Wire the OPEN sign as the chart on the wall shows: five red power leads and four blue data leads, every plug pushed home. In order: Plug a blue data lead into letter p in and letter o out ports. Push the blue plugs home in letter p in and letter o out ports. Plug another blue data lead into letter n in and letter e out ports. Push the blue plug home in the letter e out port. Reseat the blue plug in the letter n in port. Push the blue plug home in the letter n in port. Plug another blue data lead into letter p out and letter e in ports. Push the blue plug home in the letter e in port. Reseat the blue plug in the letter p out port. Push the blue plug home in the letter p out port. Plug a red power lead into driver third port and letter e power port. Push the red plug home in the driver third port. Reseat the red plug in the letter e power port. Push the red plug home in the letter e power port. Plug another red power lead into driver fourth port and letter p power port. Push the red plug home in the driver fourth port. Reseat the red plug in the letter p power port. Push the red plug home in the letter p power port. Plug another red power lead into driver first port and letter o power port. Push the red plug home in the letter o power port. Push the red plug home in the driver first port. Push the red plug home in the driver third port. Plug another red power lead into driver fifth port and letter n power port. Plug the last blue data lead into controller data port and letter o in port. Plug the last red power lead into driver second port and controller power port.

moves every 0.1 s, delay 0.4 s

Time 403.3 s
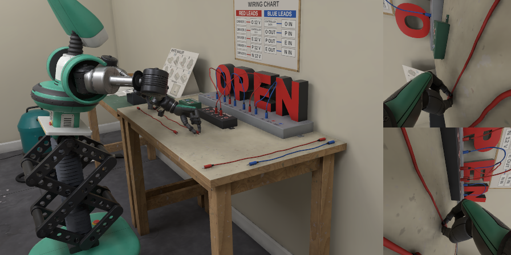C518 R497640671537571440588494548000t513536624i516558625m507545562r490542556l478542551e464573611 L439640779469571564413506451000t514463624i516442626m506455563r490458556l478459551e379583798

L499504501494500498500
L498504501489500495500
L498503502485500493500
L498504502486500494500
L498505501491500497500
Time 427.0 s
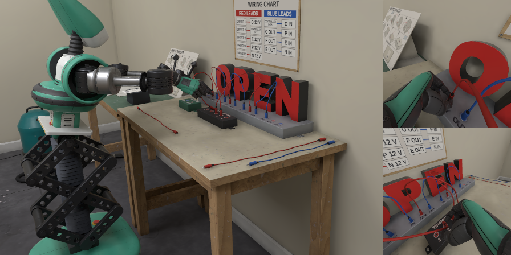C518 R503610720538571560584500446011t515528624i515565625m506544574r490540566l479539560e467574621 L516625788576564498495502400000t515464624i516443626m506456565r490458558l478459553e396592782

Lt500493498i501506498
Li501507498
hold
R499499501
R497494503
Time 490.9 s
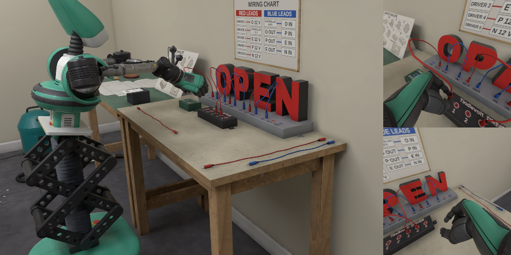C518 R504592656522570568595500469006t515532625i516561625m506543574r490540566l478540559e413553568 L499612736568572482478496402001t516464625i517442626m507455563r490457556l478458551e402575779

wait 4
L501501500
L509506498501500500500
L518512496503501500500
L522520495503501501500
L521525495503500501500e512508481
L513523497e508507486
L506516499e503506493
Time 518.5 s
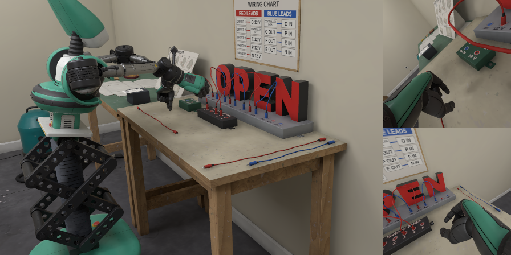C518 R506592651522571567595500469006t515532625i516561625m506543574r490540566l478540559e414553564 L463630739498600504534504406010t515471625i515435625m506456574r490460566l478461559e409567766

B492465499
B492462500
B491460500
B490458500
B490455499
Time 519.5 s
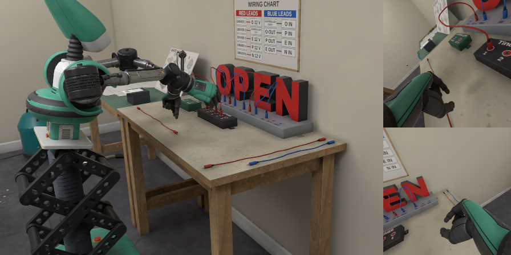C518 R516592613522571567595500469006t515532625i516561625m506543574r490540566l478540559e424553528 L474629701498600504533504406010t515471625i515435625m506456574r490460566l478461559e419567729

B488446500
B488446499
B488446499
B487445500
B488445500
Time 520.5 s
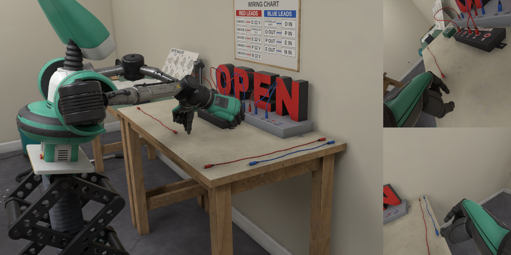C518 R532592555522570567595500469006t515532625i516561625m506543574r490540566l478540559e440553471 L490629643498600504533504406010t515471625i515435625m506456574r490460566l478461559e435567673

B489453500
B490454500
B490456500
B491459500
B491461499
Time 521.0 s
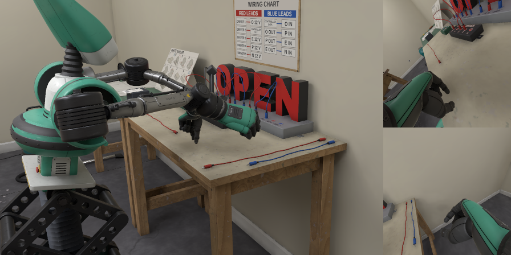C518 R540592527522570567595500469006t515532625i516561625m506543574r490540566l478540559e447553443 L498630615498600504533504406010t515471625i515435625m506456574r490460566l478461559e443567645

B492464499
B493467500
B493470500
B494473500
B495477500
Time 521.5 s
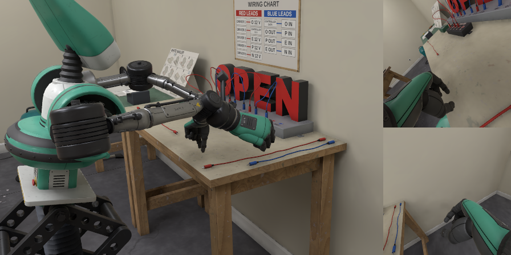C518 R546592504522570567595500469006t515532625i516561625m506543574r490540566l478540559e453553420 L504630593498600504533504406010t515471625i515435625m506456574r490460566l478461559e449567621

B496480500
B496483500
B497487500
B498491500
B499495500
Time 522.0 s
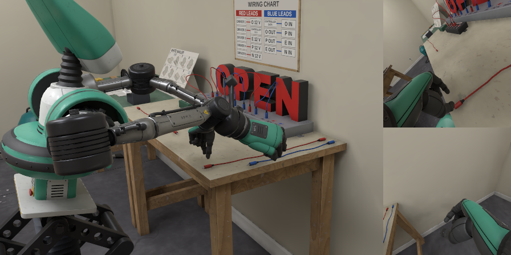C518 R550592489522570567595500469006t515532625i516561625m506543574r490540566l478540559e458553402 L508630577498600504533504406010t515471625i515435625m506456574r490460566l478461559e454567604

hold
hold
hold
hold
L498511506500498500500e499497501
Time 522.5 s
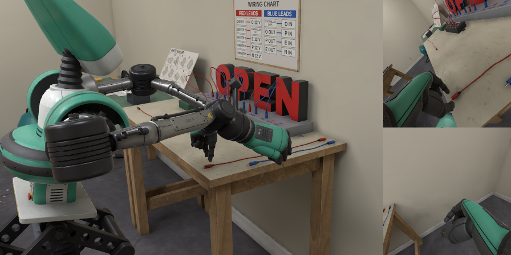C518 R551592484522570567595500469006t515532625i516561625m506543574r490540566l478540559e459553398 L509630573498600504533504406010t515471625i515435625m506456574r490460566l478461559e455567599

L496521512500496500500e499494501
L498521510e500494499
L499517504e502499497
L500511500
L500505499
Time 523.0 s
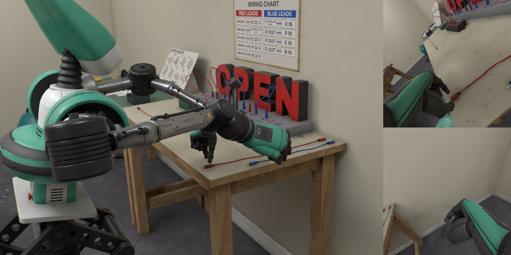C518 R551592485522570567595500469006t515532625i516561625m506543574r490540566l478540559e459553398 L509633575498600504535504406010t515471625i515435625m506456574r490460566l478461559e455567600

hold
hold
Lt500502500
hold
Lt500498500i500502500
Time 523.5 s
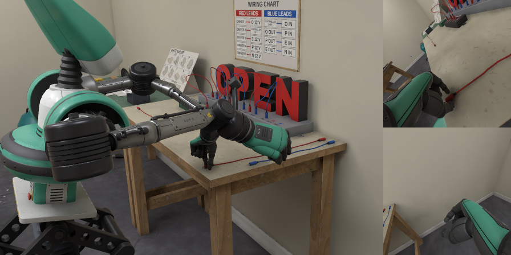C518 R551592485522570567595500469006t515532625i516561625m506543574r490540566l478540559e459553398 L508639576498600504536504407009t515470624i515435625m506456574r490460566l478461559e456566599

Lt500496500i500505500
hold
L499501501t500495500i500505500
L499501501t500495500i500505500
Lt500495500i501505500
L500502500t500495500i501506500
Lt500496499i500503499
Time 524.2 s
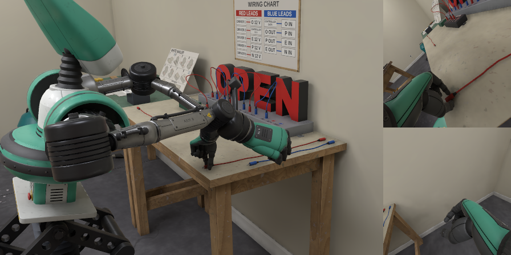C518 R551592485522570567595500469006t515532625i516561625m506543574r490540566l478540559e459553398 L508639576498600504536504407006t515469624i515439625m506456574r490460566l478461559e455566599

Lt501491497i501508497m500500499r500499498l501500499
Lt501486495i502513494m500500497r500500497l501500497
Lt502484494i503514494
Lt502484495m500500497r500500497
Li502513495m500500497r500500497l501500498
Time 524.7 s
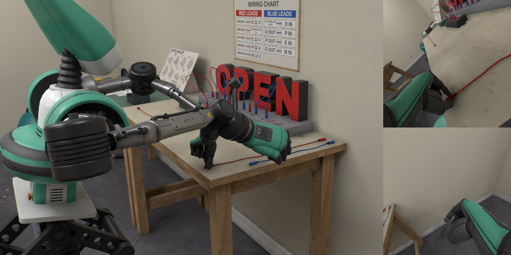C518 R551592485522570567595500469006t515532625i516561625m506543574r490540566l478540559e459553398 L508639576498600504536504407002t515466625i516443626m506456574r490460566l478461559e455566599

Lm500500497r500500497l501499498
Rt500498500i499503500 Lm500500497r500500497l500499498
R500500503499499500500t500496500i499504500 L499499501m500500497r500500497l500500498
R500501508497497499500 L500494501t503485495m500500497l500500498
R500502517493493497500 L501483501500501499500m500500497r500499498l500499498
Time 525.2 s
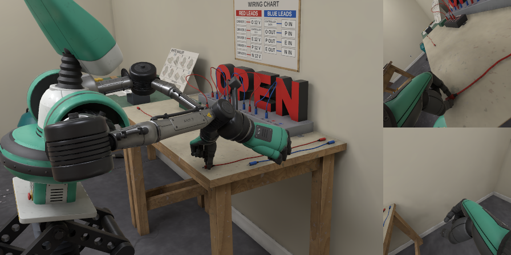C518 R551592485522570567595500469006t515532625i516561625m506543574r490540566l478540559e459553398 L508639576498600504536504407000t515465624i516444625m506456569r490460562l479461556e456566599

R500503524489490496500i500501500 L501473501500502499500
R501504527487489496500 L500469502500504499500m500500497r500499498l500499499
R501505528487489496500 L500469503500506498500e492480507
R500506529488489496500 L500468503500508497500e490471505
R499507529488489496500 L499467503500508497500m500499499r499498499l500499499e488468504
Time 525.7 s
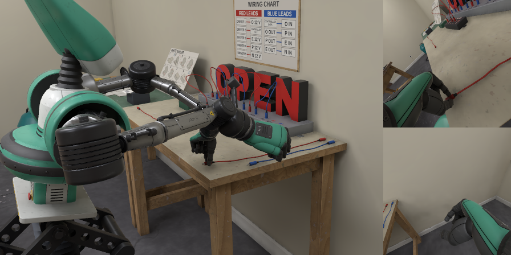C518 R551593491519576562597494478011t515528625i515565625m506543575r490540566l478540559e466557399 L509633577499600504535504406000t515465624i516444625m506456565r490459558l479459552e454563600

R499507528487489495500 L498467502499509496500e486471507
R500507528487489495500 L497467503499510496500e482468506
R500509529488489496500 L497467504499511496500e479464503
R500509529488489496500 L497465505499512495500e477467504
R499510528487489496500 L496465505500512495500e476477509
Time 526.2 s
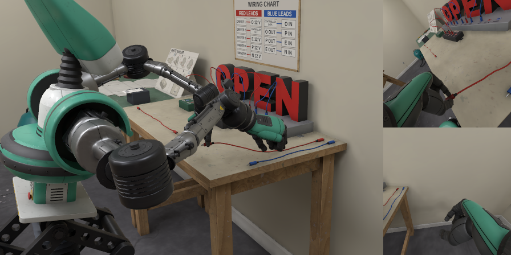C518 R551597505514587547599485500011t515528625i515565625m506543575r490540566l478540559e481569404 L509617578505600503523502403000t515465624i516444625m506455562r490458556l478458551e450551603

R498510528487489495500 L496464504500512495500e476483512
R498512529488488495500 L495464505499511495500e475487514
R499512529488488496500 L495463506499511495500e473488514
R499513528487489496500 L494463508499512495500
R499513528487489496500 L493462509499512495500
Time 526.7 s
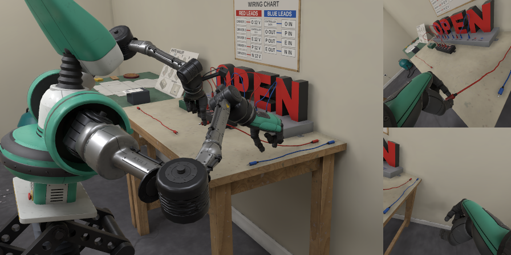C518 R551602519513595527595480525011t515528625i515565625m506543575r490540566l478540559e497585419 L507598580514599500501500400001t515465624i516444625m506455562r490458556l478458551e438535607

R498514528488489496500 L492462511499511495500
R498515528488489495500 L490462513499510495500
R499516528488489495500 L488461516499510495500
R499516528488489496500 L487461520498510495500
R498517528488489496500 L486462523498510495500
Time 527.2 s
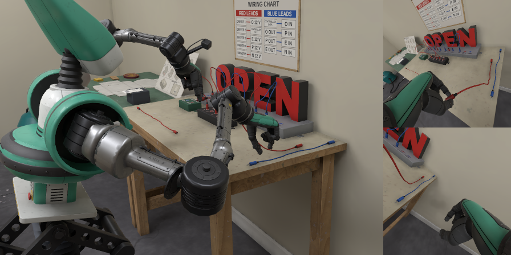C518 R551610534516599506585483549011t515528625i515565625m506543575r490540566l478540559e506592437 L504578584523597494479499402001t515465624i516444625m506455562r490458556l478458551e424529615

R498516526489489496500 L485464525499509495500
R498513521491491496500 L486470523499507496500
R499510516493494497500 L488477518499505497500
R499508511495496498500 L491484514499503498500
R500505507497497499500 L494489510
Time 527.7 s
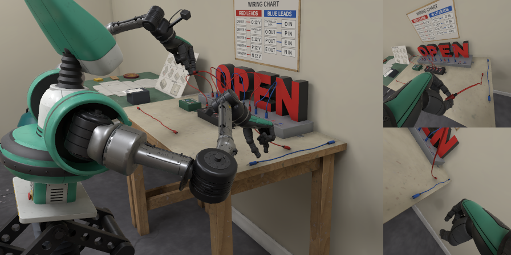C518 R551619549524596488572491569011t515528625i515565625m506543575r490540566l478540559e511594454 L498557594530594486461499408001t515465624i516444625m506455562r490458556l478458551e407531624

R500503503 L497494505500501499500
hold
hold
hold
hold
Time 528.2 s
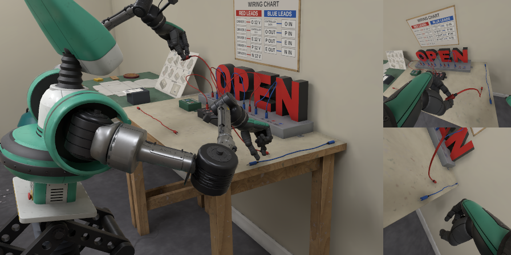C518 R551623555530593480564496576011t515528625i515565625m506543575r490540566l478540559e512595463 L493547602533593483455499411001t515465624i516444625m506455562r490458556l478458551e397535628

hold
hold
hold
B504506500
B511516500
B518527500
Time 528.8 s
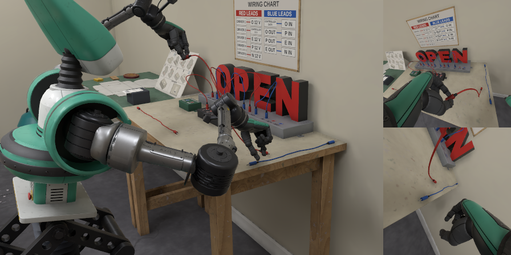C518 R551624555530593480564496576011t515528625i515565625m506543575r490540566l478540559e512595463 L493547602533593483454500411001t515465624i516444625m506455562r490458556l478458551e397536628

R500501506 B524536500
B529543500
B532548500
B533550500
B533550500
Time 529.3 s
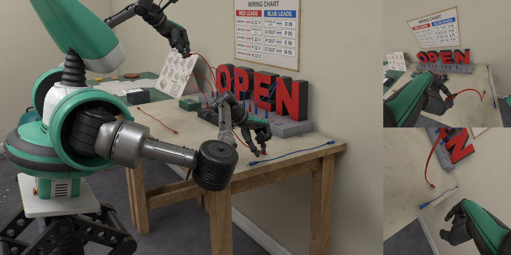C518 R552623565530594480564496576011t515528625i515565625m506543575r490540566l478540559e513595471 L494547612533593483454500411001t515465624i516444625m506455562r490458556l478458551e397535636

B531547500
B527542500
B522533500
B516523500
B508512500
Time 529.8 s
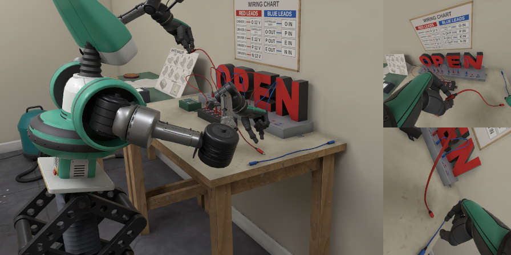C518 R556623597530593480564496576011t515528625i515565625m506543575r490540566l478540559e516595502 L497547644533593483454500411001t515465624i516444625m506455562r490458556l478458551e401536666

hold
hold
hold
hold
hold
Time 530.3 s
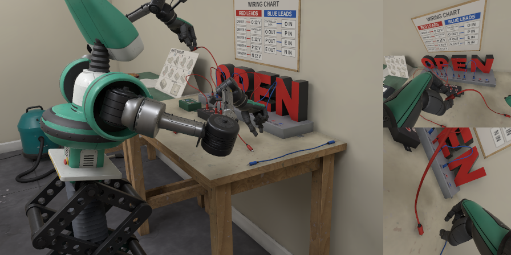C518 R557624613529593479565496576011t515528625i515565625m506543575r490540566l478540559e518595520 L499547660533593482454499411001t515465624i516444625m506455562r490458556l478458551e402536685

hold
hold
Lt504485495
hold
hold
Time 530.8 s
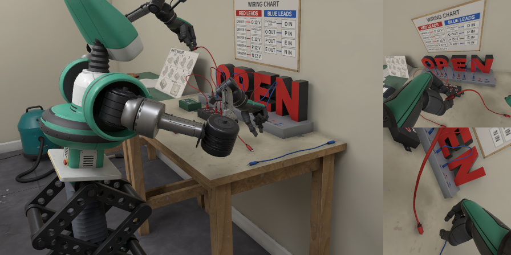C518 R557624613529593480564496576011t515528625i515565625m506543575r490540566l478540559e518595520 L499547660533593483454500411001t515465624i516444625m506455562r490458556l478458551e402536685

hold
hold
hold
R499500500500501500500
R494502500500505501500
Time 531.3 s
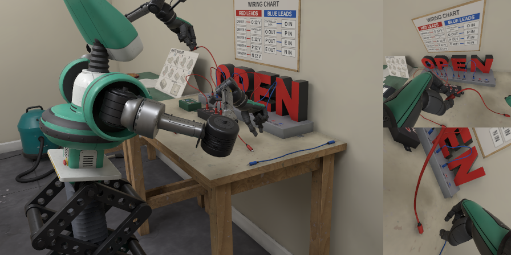C518 R557623612530593480564496576011t515528625i515565625m506543575r490540566l478540559e518595520 L499547659533593483454500411001t516465624i516444625m506455562r490458556l478458551e402536685

R489506501500509501500
R486511501499511502500
R485515501499513502500
R487521501499512502500
R491524500499509501500 Lt501485495
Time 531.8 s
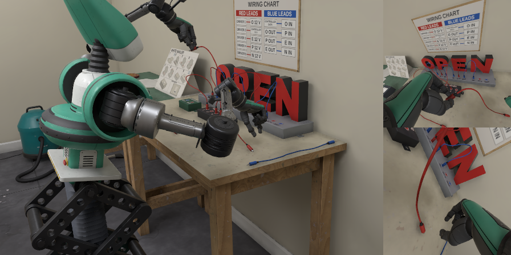C518 R555624612528594479568497573011t515528625i515565625m506543575r490540566l478540559e518595521 L499547659533593483454500411001t516465624i516444625m506455562r490458556l478458551e402536685

R495521499500505501500
R497515500
R499509500
R500504500
R500501500
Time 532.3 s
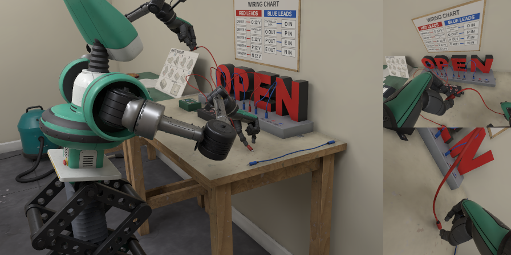C518 R549635613520594473581500558011t515528625i515565625m506543575r490540566l478540559e516600527 L499547659533593483454500411001t516465624i516444625m506455562r490458556l478458551e402536685

hold
hold
R500500500t500504500i500498500
R500501501t500507500i500496500
Ri500496500
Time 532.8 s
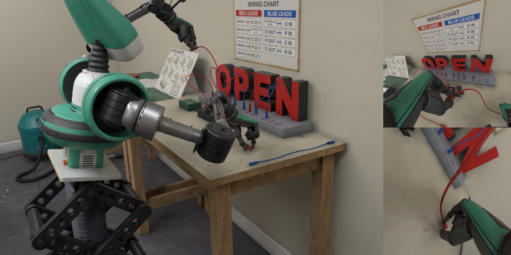C518 R549638613519594473582500558011t515528625i515565625m506543575r490540566l478540559e515602527 L499547659533593483454500411001t515465624i516444625m506455562r490458556l478458551e402536685

Rt500506500i500495500
Rt500506499i500495500
Rt500506500i501495500
Rt501504498i501496498
Rt501509496i502491496m500500497r500500498l501500498
Rt502514494i502486494r500500497
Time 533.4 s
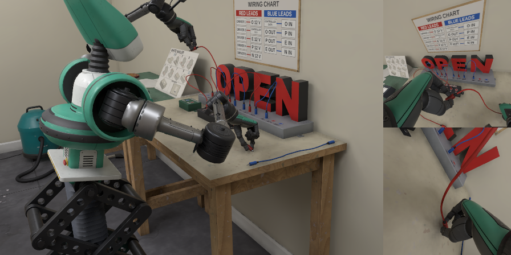C518 R549639613519594473582500558002t515535625i515560626m506543574r490540566l478540559e515602527 L499547659533593483454500411001t515465624i516444625m506455562r490458556l478458551e402536685

Rm500500497l501500497
Ri502487496m500500497r500500497
Rt501509497i502491497m500500497r500500497l500500498
Rt501506499i501495499m500500497l500500498
R500499499m500500497r500500497l500500498 L499501500
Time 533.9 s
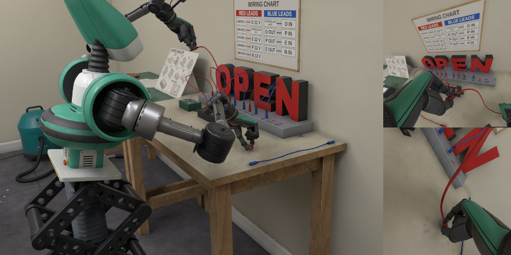C518 R549639613519594473582500558000t515537624i516559625m506544572r490540563l479540558e515602527 L499547659533593483454500411001t515465624i516444625m506455562r490458556l478458551e402536685

R500496498m500500497l500501498 L498507503500502500500
R501491497m500500497r499501498 L497516507500504500500
R502484496 L494529514500507499500
R502478494499500499500e505488497 L492540519499510499500
R503473492 L491544521499511500500
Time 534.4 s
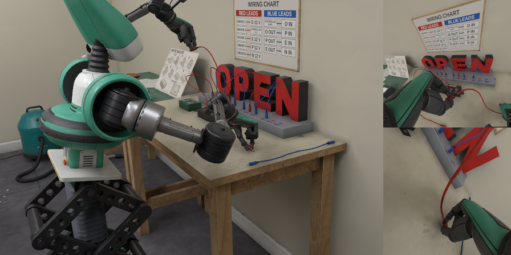C518 R549638612519594473582500558000t515536625i516559625m506544567r491540559l479540554e515602526 L498548660533593482453500412001t515465624i516444625m506455562r490458556l478458551e402537686

R504469490498500499500 L491545521500511500500
R503463488498499499500 L492545519500511499500
R502458487498498498500 L492544517499511499500
R501454486497497497500 L494538513499509499500
R500452487496497497500t501507497i501492497m500501499r500502499l500500499 L496533509499506499500
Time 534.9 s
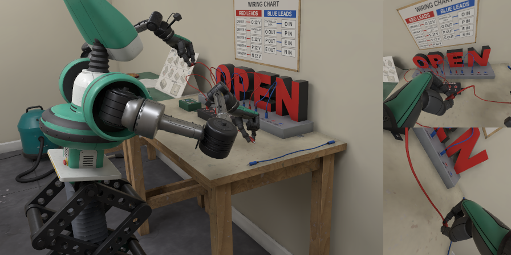C518 R550628609520594472582500558000t515537625i516560626m506544565r490541558l478541553e517598525 L495567668530592477440500420001t515465624i516444625m506455562r490458556l478458551e392549691

R499451488496498497500t501507498i501493498e506475500 L499528503499505499500
R498451490496498497500t501508497i501492497 L501525499499504499500
R497450493496498498500t500506498i500495498 L503526495498503498500
R495450497497497498500e503469507 L505528492498502498500
R494450500498498498500e502458504 L506533489498502498500
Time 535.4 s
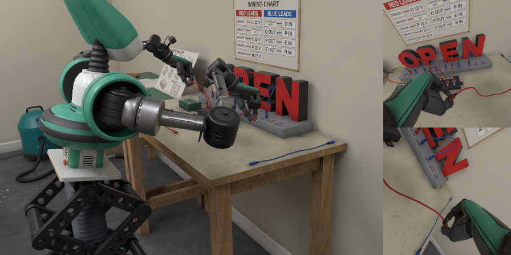C518 R551604602526591468579499562000t515536624i516559625m506544565r490542558l478541553e519589522 L492588675527592471428499431001t515465624i516444625m506455562r490458556l478458551e380563692

R493450503498499499500m500500501e499450504 L507537486497502497500
R492451506499499499500e496450505 L508542485497503497500
R492452508e492451505 L508545485497503498500e512504503
R493456509e489453506 L508547485497502498500e515503503
R493458509t501507498i501493498e486455506 L509545486498501498500e517503504
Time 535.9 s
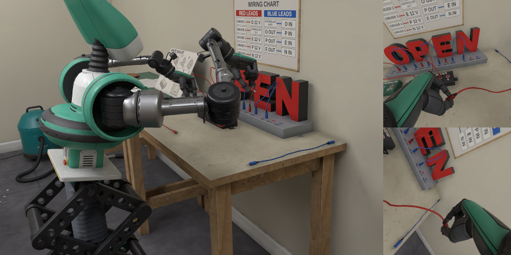C518 R548576600532588465576499565001t515536624i516559625m506545565r490543557l478541552e522572524 L495604671528590466424500435001t515465624i516444625m506455562r490458556l478458551e379567693

R493466508t501506499i501494499e486464506 L506540488499501499500
R495474506e488474503 L505531491
R497482504501499501500e492484502 L504521494500500499500
R498489503t501506498e495491502 L503514496
R499493501501500500500e497494501 L501508498
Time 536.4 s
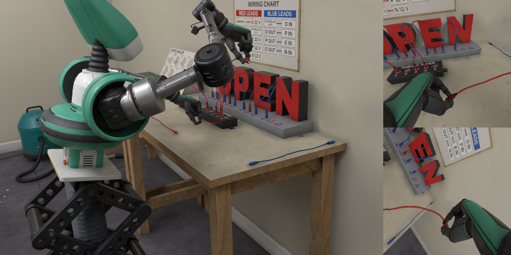C518 R544552604532588464576499565001t515536624i516559625m507545565r490543557l478541552e517546528 L500629663530587461421499439001t515465624i516444625m506455562r490458556l478458551e386569694

R499496501 L500504499
L500501500
hold
hold
hold
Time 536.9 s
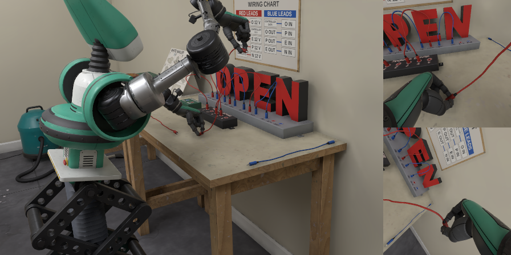C518 R543545606532588465575499566001t515536624i516559626m507545565r490543557l478541552e512537530 L501638661530587460421500439001t515465624i516444625m506455562r490458556l478458551e391571695

hold
hold
hold
hold
hold
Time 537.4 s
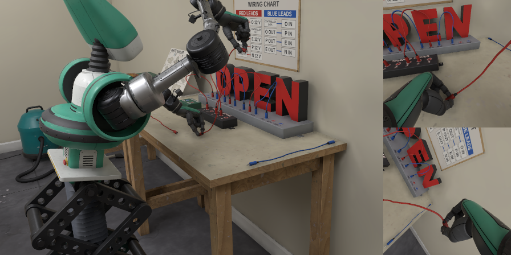C518 R543545606532588466575498566001t515536624i516559626m507545565r490543557l478541552e512537530 L501638661530587460421500439001t515465624i516444625m506455562r490458556l478458551e391571695

Lt502486495i502512496
Lt501494498i501505498
Lt500501500i500500499
Li500499500
Lt500502500i500499500
Lt500502500i500498500
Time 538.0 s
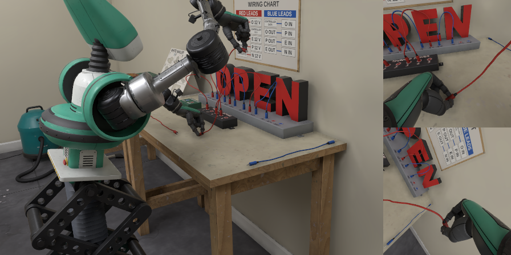C518 R543545606532588466575498566001t515536624i516559626m507545565r490543557l478541552e512537530 L501638661530587461421500439001t515465624i516444625m506455562r490458556l478458551e391571695

Lt500504500i499497500
Lt500505500i499493500m500501505r500500503l501502503
Lt500503500m500502507r500501504l500501503
Lm500501508r500502507l500501504
Lr500500504l500501502
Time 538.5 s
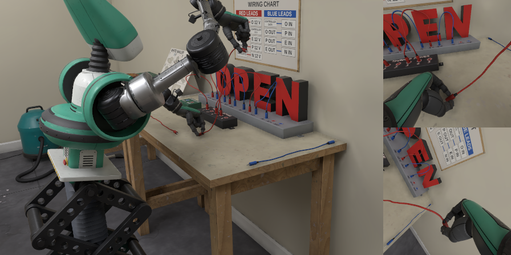C518 R543545606532588466575498566001t515536624i516559626m507545565r490543557l478541552e512537530 L501638661530587461421500439005t515468624i516442625m506455562r490458556l478458551e391571695

Lm500499503r500500504l501503504
Lm500500502r500500502l501501504
L500499499503500502500m500500502r500500502
L501499499507499506500m500500502r500500502l500500502
L502499498511499509500l500500501
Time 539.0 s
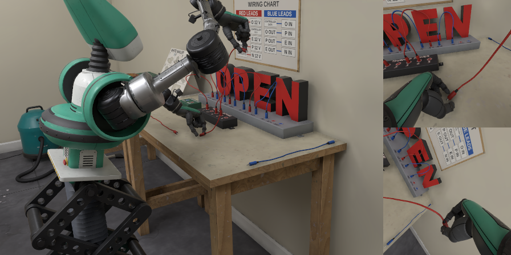C518 R543545606532588466575498566001t515536624i516559626m507545565r490543557l478541552e512537530 L501638661530587461421500439011t515472624i515435625m506456571r490459562l478460555e391571695

L502499497514500511500m500500502r500501501
L502499497515500512500
L503499497514499512500
L503500497514499512500e536486494
L502500497515499512500
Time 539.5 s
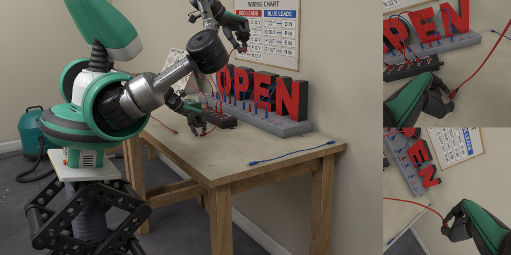C518 R543545606532588466575498566001t515536624i516559626m507545565r490543557l478541552e512537530 L502638661522593472421500438011t515472624i515435625m507456573r490459566l478461559e396570695

L502500497515499512500
L502500496515500512500
L503500497514500511500
L502500497512499510500
L501500498510500508500e525493487
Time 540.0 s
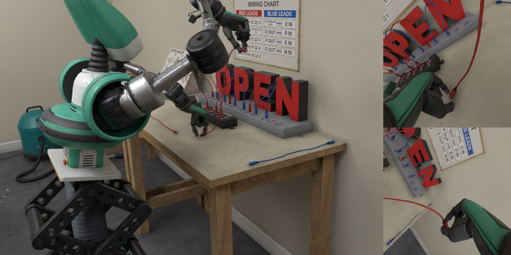C518 R543545606532588466575498566001t515536624i516560626m507545565r490543557l478541552e512536530 L502638660501600499423500436011t515472624i515435625m507456575r490460566l478461559e414563692

L501501499507500506500
L501500499504500503500
hold
hold
hold
